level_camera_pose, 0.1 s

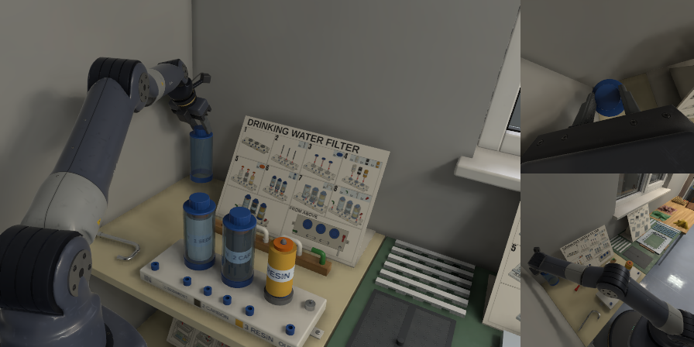R -152 484 1240, 28 83 48, 87 -1 -50, 43. Base. Camera 686, 3 45 89, 100 -6 0
R462621560528583548587499450043 B500500500

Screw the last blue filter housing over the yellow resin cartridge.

R464607555527583549588500452033
